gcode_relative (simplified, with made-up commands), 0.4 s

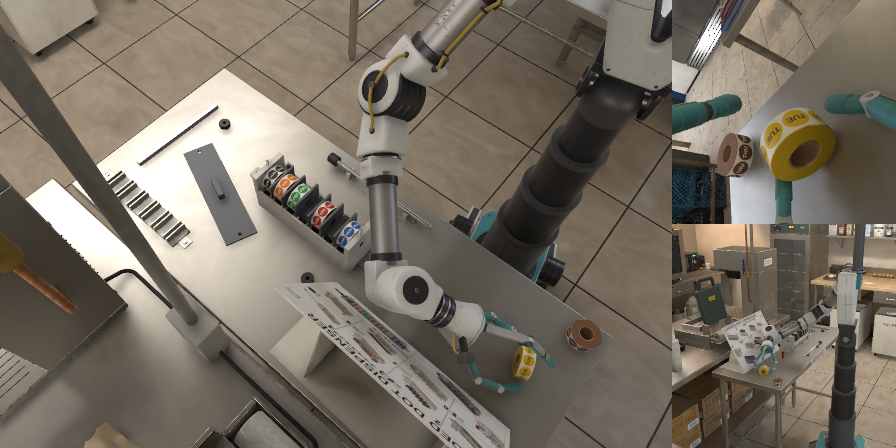R 472 69 43, -13 87 -47, 8 -46 -88, 78, tips 0 -46 199, 39 22 199, -39 23 199. Base. Camera 855 -137 998, -43 -22 -88, -48 87 1

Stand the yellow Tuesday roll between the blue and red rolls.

G91 G1 X-0.2 Y0.1 Z2.2 A-0.5 B-0.1 C0.0 S78.5
